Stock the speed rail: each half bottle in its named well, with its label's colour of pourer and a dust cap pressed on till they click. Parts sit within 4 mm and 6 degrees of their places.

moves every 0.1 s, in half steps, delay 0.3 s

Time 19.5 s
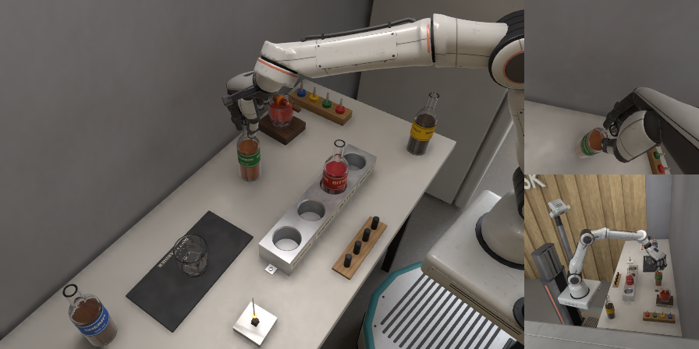C548 R488685456500600500452500588021t521544677i534585678m509586678r486557594l469556585e605600404

R503492499t502522494i498489497m500492497r500500496
R503482499t502522493i498488496m499491496r500500496l501501496
R503466497t502525492i497487496m499489496r500500496
R507448488t503527490i497485494m499487494r499500496l500501497
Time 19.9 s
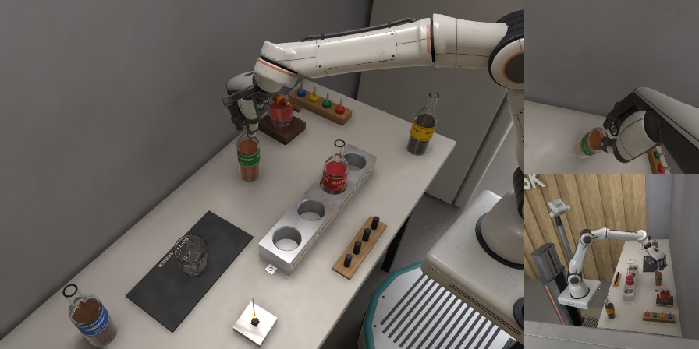C548 R488685456500600500452500588018t521546676i534585678m509585677r486557591l470556582e605600404

R511434474t503530489i497483494m499487494r499501496l500501497
R518430457r500501496l500501497
R523432442r500501496l500501497
R530444430r500501497l500501497
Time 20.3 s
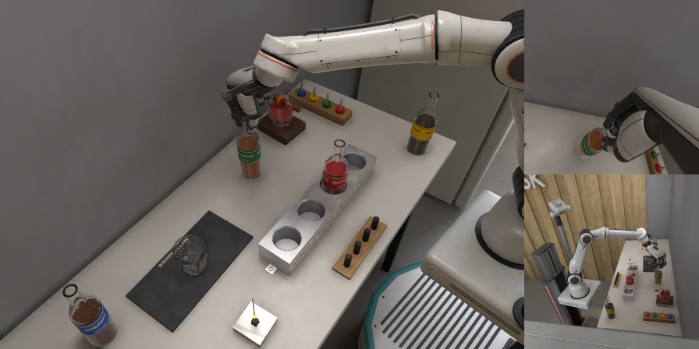C548 R488681455500600500453500588017t521547676i534585678m509585678r486557587l470557578e607599403

R535454417498500499500
R538468407r499502498
R539476406
R539482404499502497500
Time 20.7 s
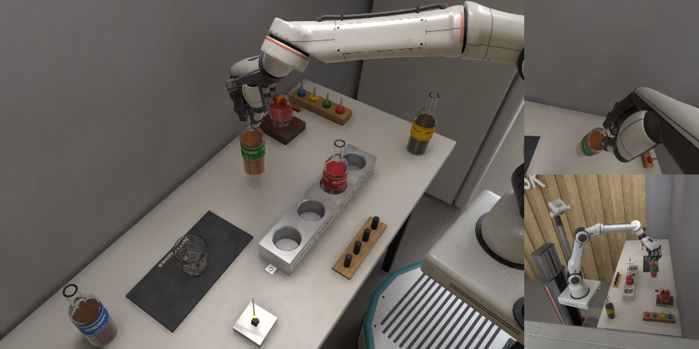C548 R492666443499600501452499588016t521547676i534585678m508584677r486558582l469559574e614595399

R539486404m500487494r500502499l500500499
R537488403
R539490406
R537494411
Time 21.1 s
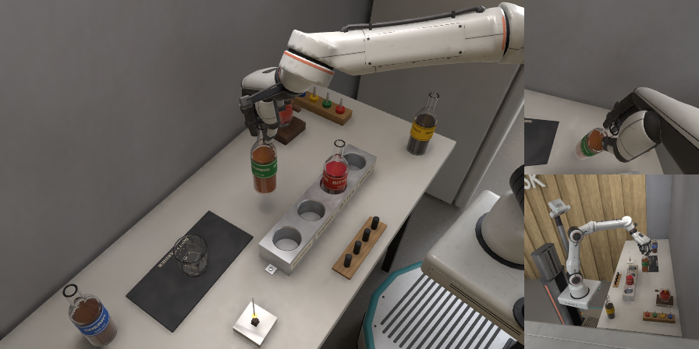C548 R499662425499600501453499588016t521547676i534585678m508584677r486559580l469559573e623592394

R533500422
R525506437
R520510452
R513510471498502499500
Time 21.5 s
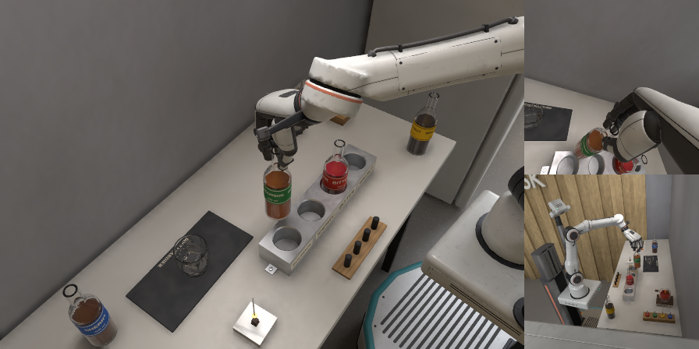C548 R508660402499600501454499589016t521547676i535585678m509584677r486561579l469559572e630591390

R508508484498502499500
R505504493
R503500499
R504498501
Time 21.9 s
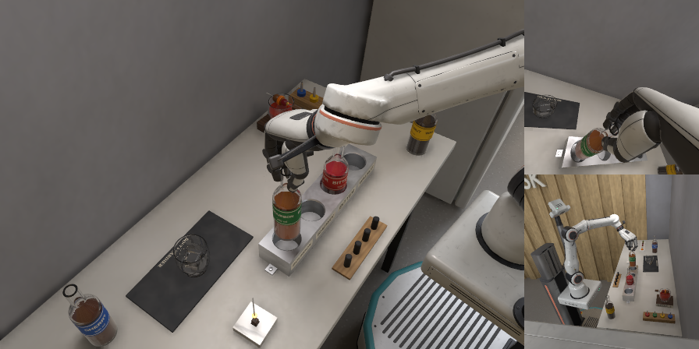C548 R512662391499600501454499589016t521547676i535585678m509584677r486561579l469559572e631591389

hold
hold
hold
hold
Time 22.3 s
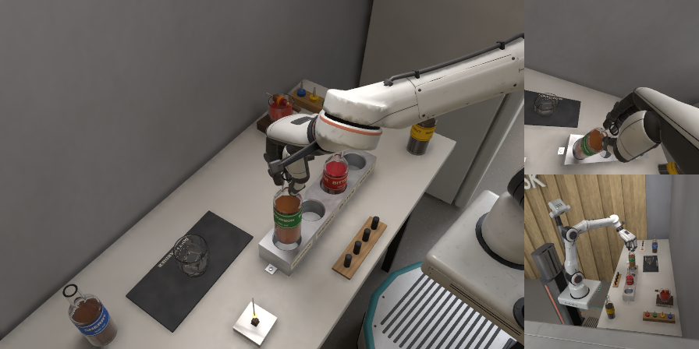C548 R512664390500600500454500589016t521547676i535585678m509584677r486561579l469559572e631591389

Rt504529490i496482493
R501496503
hold
hold
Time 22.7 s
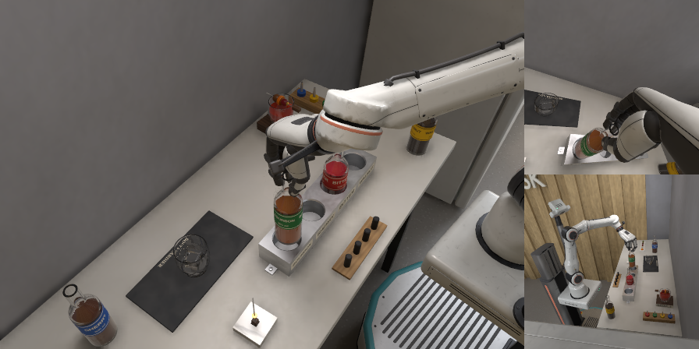C548 R512664390500600500454500589016t521547676i535585678m509584677r486561579l469559572e631591389

hold
hold
hold
hold
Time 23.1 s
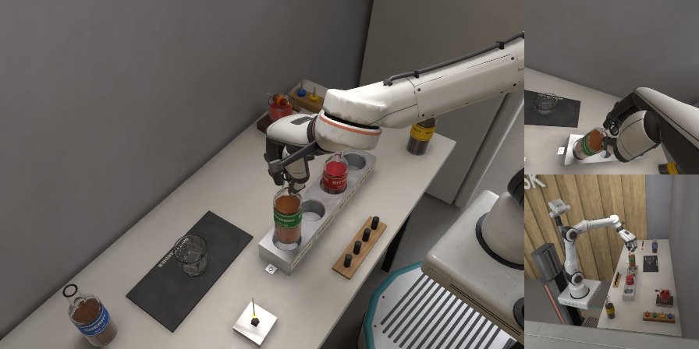C548 R512664391500600500454500589016t521547676i534585678m509584677r486561579l469559572e631591389

R502500501
R502508501
R504522501501500503500
R504534501
R504544499501500503500
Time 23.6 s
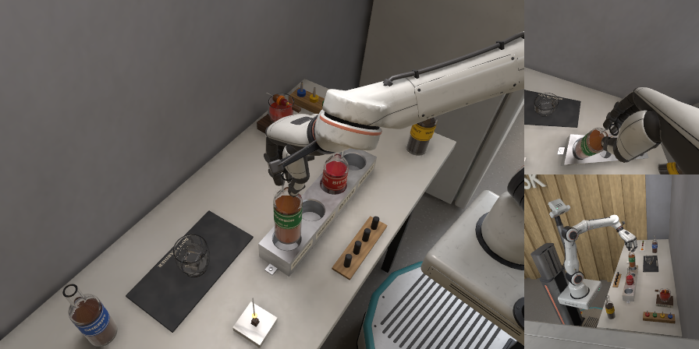C548 R512664390500600500454500589016t521547676i534585678m509584677r486561579l469559572e631591389

R504548501
R504544501
R502538501
R502530501
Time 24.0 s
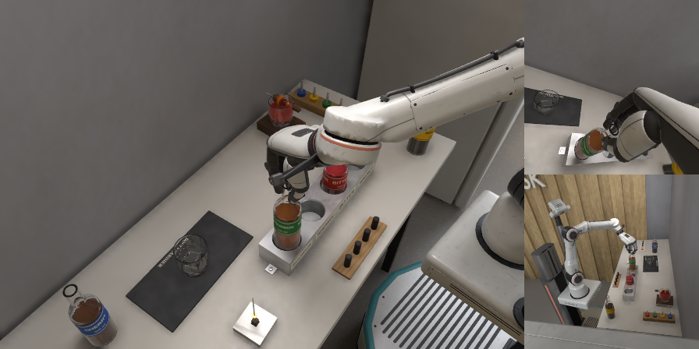C548 R512671391499600501454499589016t521547676i534585678m509584677r486561579l469559572e631591389

R502520501
R504510501
R504502501
hold
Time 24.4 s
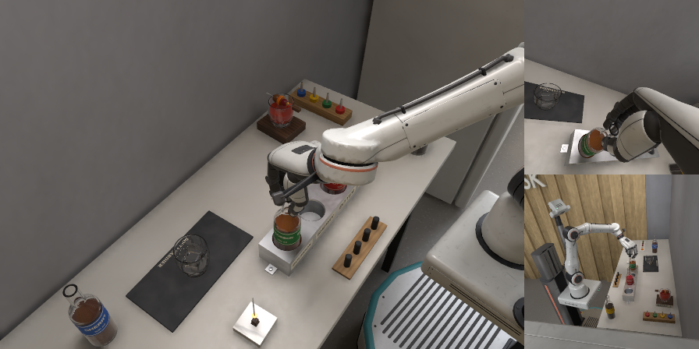C548 R512681391499600501454499589016t521547676i534585678m509584677r486561579l469559572e629591388

hold
R503502499t501515496i498491497m500494498
Rt500501500i500499500m500499500
R502502501t500499500i500501500m500501500
R502502501t500499500i500502500m500502500
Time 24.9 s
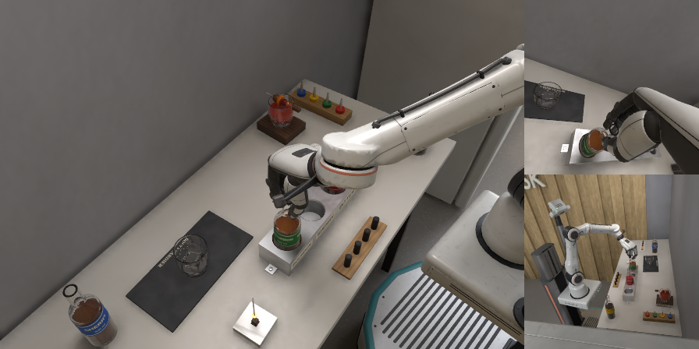C548 R512683391498600501454498589016t521547676i534585678m508584677r486561579l469559572e629591388

Rt500499500i500502500m500502500
Rt500498500i500502500m500503500
R502496501t500494500i499507500m500507500r500498505l501498505
R502488501t500496500i499507499m500507500
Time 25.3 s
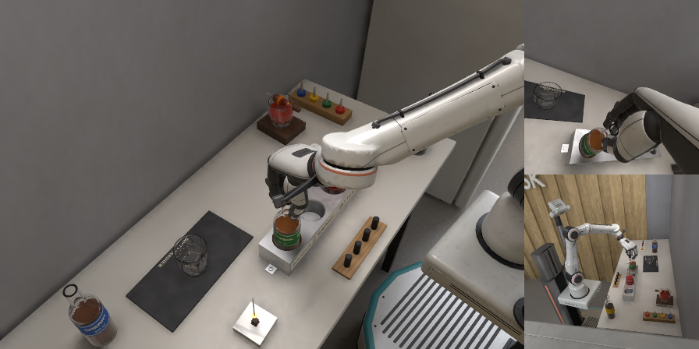C548 R512683391498600501454498589020t521545677i534587678m508586677r486561579l469559572e628591388

R502472501m500506500r500497509l501497508
R502454501i500501500m500501501r500498507l500499505
R502442501i500499500r500500505l500500504
R502440501r500500503l501500502
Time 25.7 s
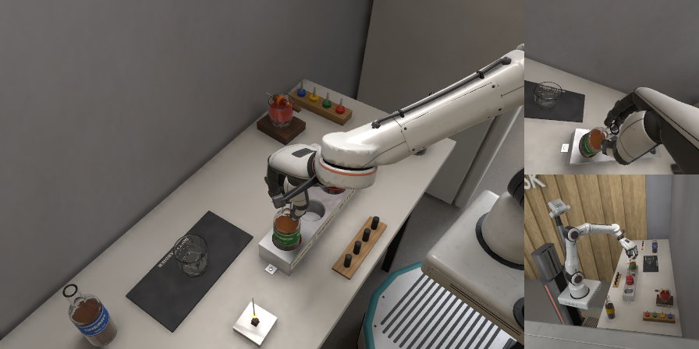C548 R512683391498600501454498589032t521540677i534593678m509593677r486559583l469557576e629591388

R502452501i500499500r500500503l501500502
R501464503l501500502
R501478503r500500502l500500502
R502488501
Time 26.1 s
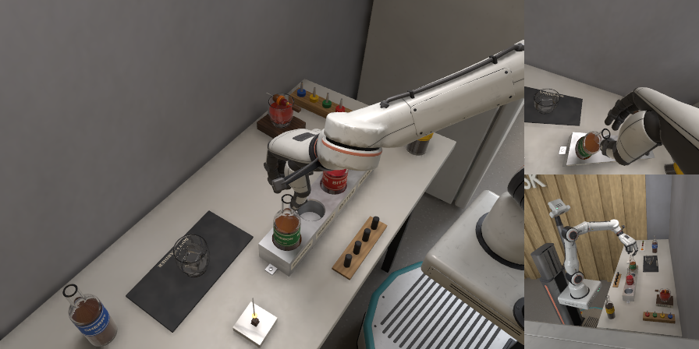C548 R512671390498600501454498589033t521540677i534594678m509594678r486558591l469556582e631591389

Rl501499501
hold
hold
B500503501
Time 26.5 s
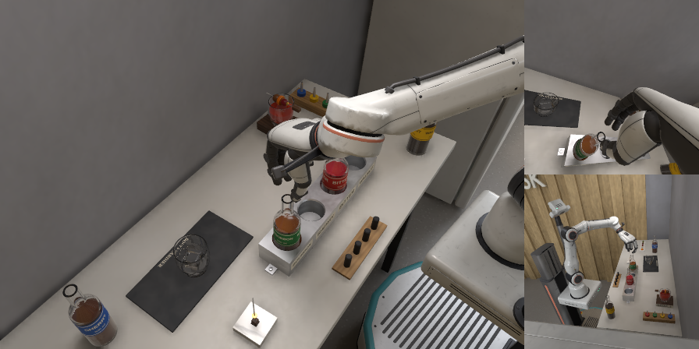C548 R512666391498600501454499589033t521540677i534593678m509594678r486558593l469556584e632590389

B501510503
B502522506
B504534509
B504543511
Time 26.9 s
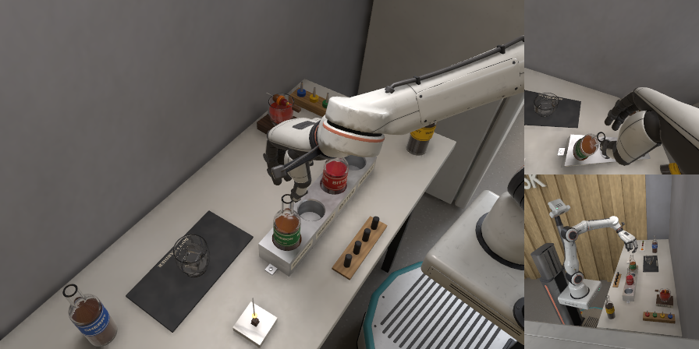C548 R512666390498600501454499589033t521540677i534593678m509594678r486557594l470555584e631590389

B505551514
B505558516
B506562517
B506563517
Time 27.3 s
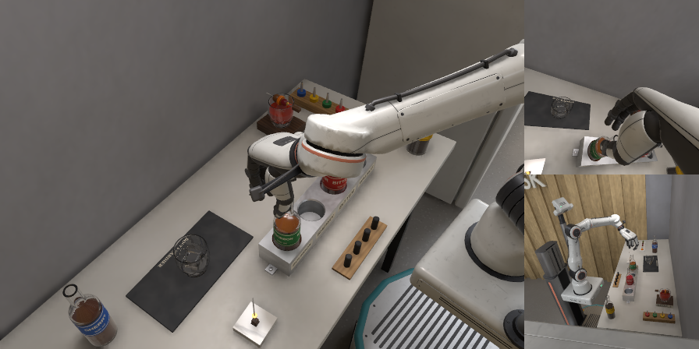C548 R501666378498600501452499588033t521540677i534593678m509594678r486557594l470555584e621590380

B506564518
B505563518
B505559516
B505553514
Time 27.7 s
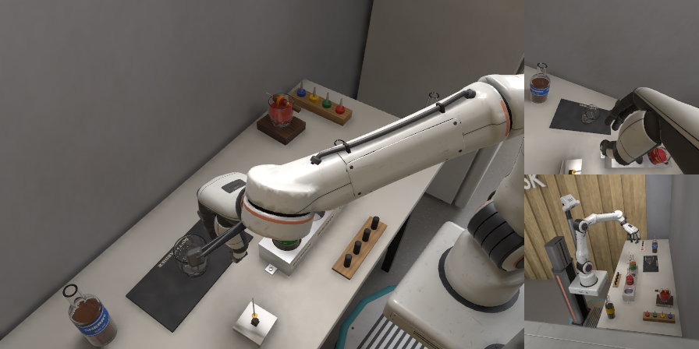C548 R481666353498600501448498585033t521540677i534593678m509594678r486557594l470555584e600591360

B504545513
B503536510
B503525507
B502514504
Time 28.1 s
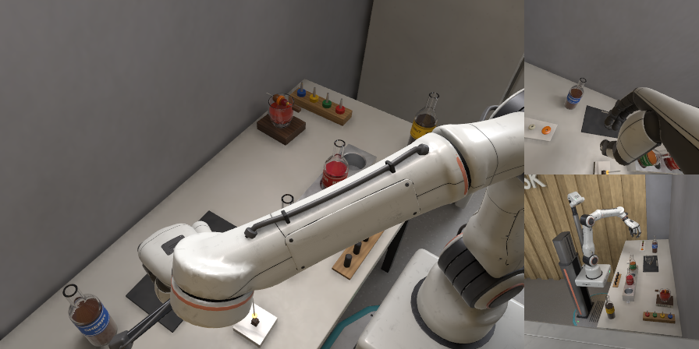C548 R463666327498600501443498582033t521540677i534593678m509594678r486557594l470555584e582590341

hold
hold
hold
hold
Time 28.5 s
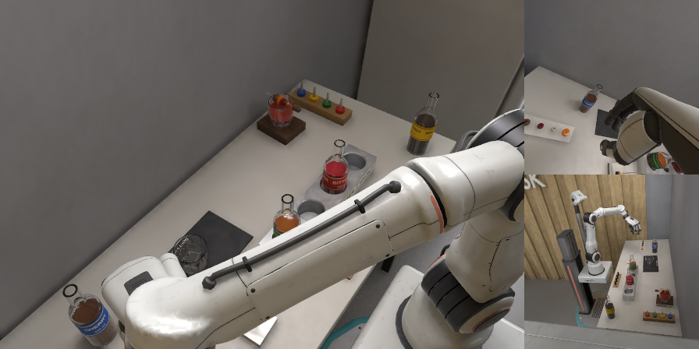C548 R455666315499600501442498581033t521540677i534593678m509594678r486557594l470555584e574590331

hold
hold
hold
R499498504
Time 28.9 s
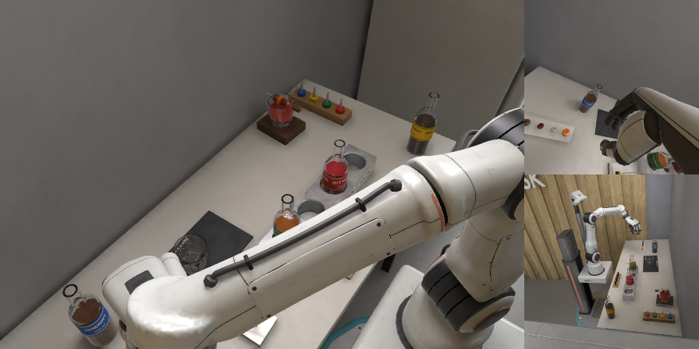C548 R456666315498600501442498581033t521540677i534593678m509594678r486557594l470555584e574590332

R491500507
R475500516500502500500
R456502527500504500500
R437504539500506500500
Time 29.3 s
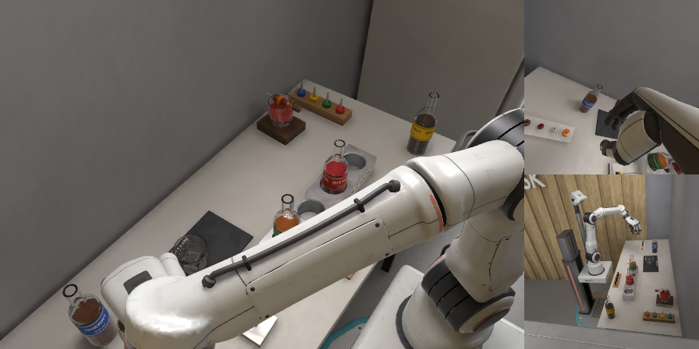C548 R455666315498600501441498581033t521540677i534593678m509594678r486557594l470555584e574591331

R423504547500510500500
R416504548500512500500
R416504548500512500500
R418506549499510502500
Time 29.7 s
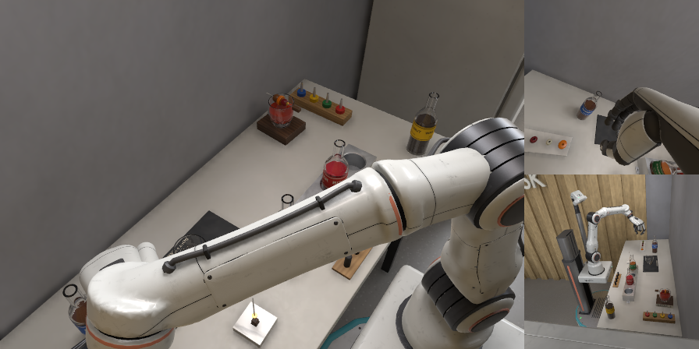C548 R446667320499600501444499583032t521540677i534593678m509594678r486557594l470555584e566592330

R421506548499510502500
R429510544499510502500
R440516536501508503500
R459518525501504503500
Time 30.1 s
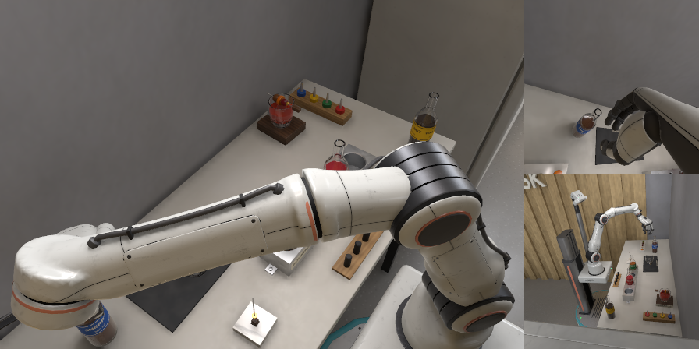C548 R427668331501600500451500587032t521540677i534593678m509594678r486557594l470555584e548600328

R475518516
R489512507
R499506502
hold
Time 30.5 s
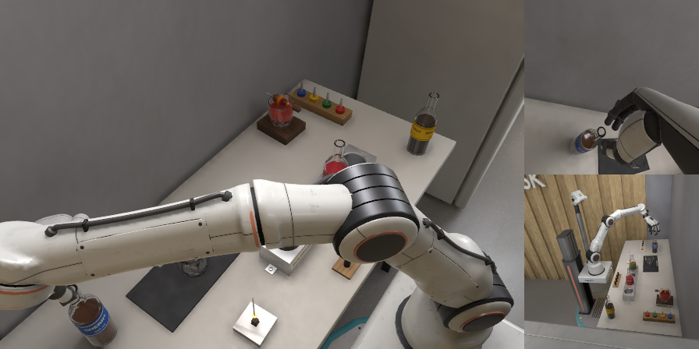C548 R413672339501600500456501590032t521540677i534593678m509594678r486557594l470555584e533609328

R503498499499502502500
R503498499
hold
hold
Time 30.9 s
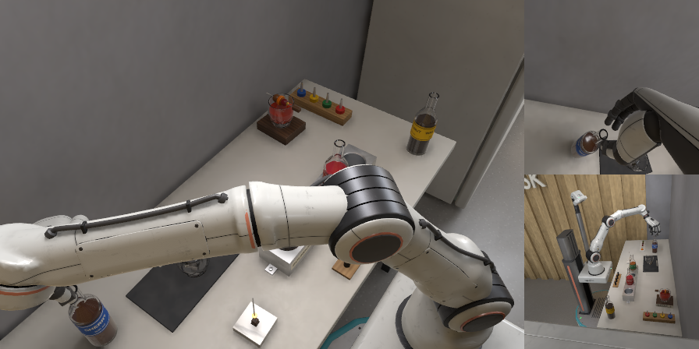C548 R412674340500600500456500590032t521540677i534593678m509594678r486557594l470555584e532610329

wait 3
R502500501
R500506500
R498518499
R498530499
R500534500
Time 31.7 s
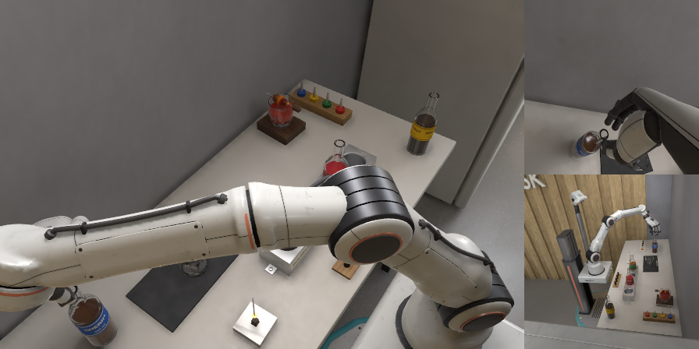C548 R411674340500600500457500590032t521540677i534593678m509594678r486557594l470555584e532610329

R502530501
R502524501
R502516501
R504510501
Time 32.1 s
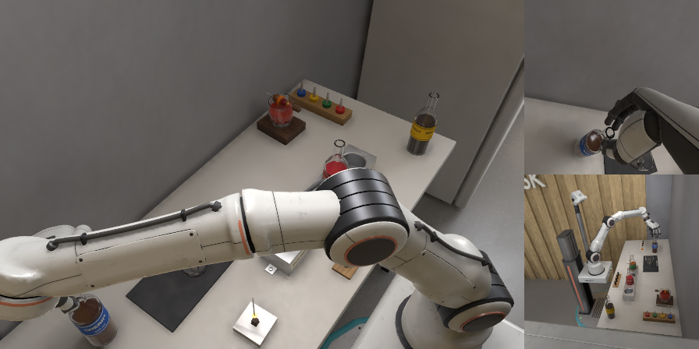C548 R410681340500600500457500590032t521540677i534593678m509594678r486557594l470555584e531611328

hold
hold
R502498501
hold
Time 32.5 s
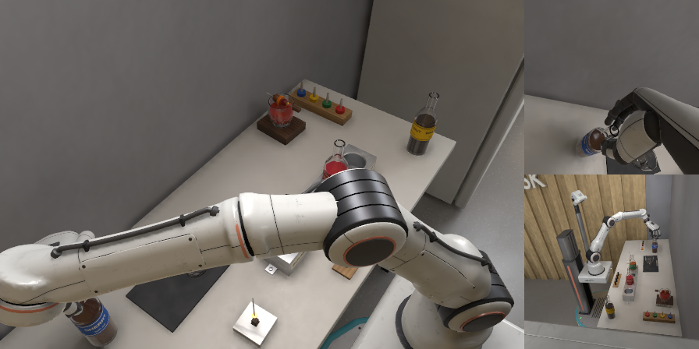C548 R410685340500600500457500590032t521540677i534593678m509594678r486557594l470555584e531611328

hold
R504498499t500503500i500498500m500496500
R504500499t500505500i500495500m500494500
Rt500505500m500494499
Rt500505500i500495500m500494499
Rt500505500i500495500m500495500
Rt500499500i500495500m501500500
